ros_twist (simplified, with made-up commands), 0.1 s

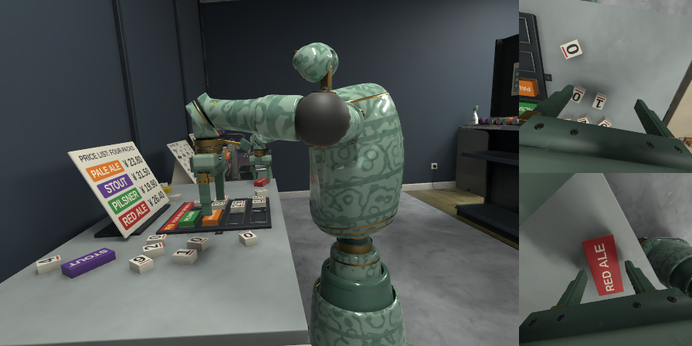R 383 -465 885, -1 0 -100, -97 25 0, 68. L 401 387 1002, 0 -1 -100, 0 100 -1, 110. Base. Camera 206 1041 1188, 12 -98 -18, -99 -11 -7

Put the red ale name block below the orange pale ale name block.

right_twist: {linear: {x: 0.000, y: -0.004, z: -0.032}, angular: {x: 0.00, y: 0.00, z: 0.00}}
right_gripper: {position: 0.068}
left_twist: {linear: {x: 0.000, y: 0.000, z: 0.000}, angular: {x: 0.00, y: 0.00, z: 0.00}}
left_gripper: {position: 0.110}
cmd_vel: {linear: {x: 0.000, y: 0.000}, angular: {z: 0.00}}
